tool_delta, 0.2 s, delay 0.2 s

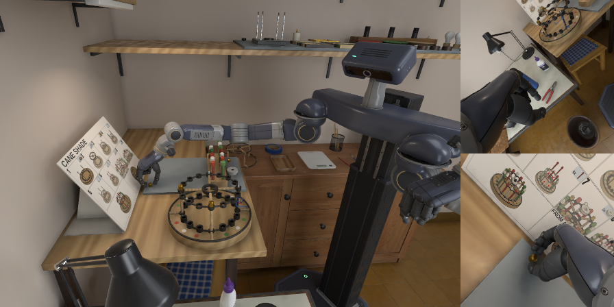R -314 608 945, 0 100 1, -94 0 -34, 23, tips 15 27 124, 23 66 126, 6 66 125, -10 40 66, -21 39 59. L 447 407 504, 0 100 1, 100 0 -6, 7, tips 15 -31 125, 15 -62 125, 6 -44 74, -10 -41 66, -21 -39 59. Base. Camera 639, 1 44 90, 100 -3 0

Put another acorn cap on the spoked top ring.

R500500502500500500485t500507500i500489500m500491500r500500499l500500500 L500500500500500500499t500500500i499500500m500500500r500500500l500500500
